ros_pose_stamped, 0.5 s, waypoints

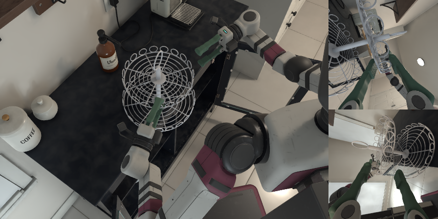R 468 155 1135, -36 90 -26, 10 -24 -97, 60. L 315 335 1114, 83 -53 17, -14 9 99, 30. Camera -171 400 1916, 50 -8 -86, -19 -98 -1
right_pose: {position: {x: 0.4682, y: 0.1548, z: 1.1352}, orientation: {x: -0.779, y: -0.150, z: 0.115, w: 0.597}}
right_gripper: {position: 0.0600}
left_pose: {position: {x: 0.3151, y: 0.3352, z: 1.1137}, orientation: {x: 0.563, y: 0.311, z: 0.369, w: 0.671}}
left_gripper: {position: 0.0298}

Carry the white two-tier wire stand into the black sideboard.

right_pose: {position: {x: 0.4553, y: 0.2009, z: 1.1174}, orientation: {x: -0.780, y: -0.144, z: 0.112, w: 0.599}}
left_pose: {position: {x: 0.3150, y: 0.3352, z: 1.1149}, orientation: {x: 0.557, y: 0.307, z: 0.371, w: 0.677}}
left_gripper: {position: 0.0001}
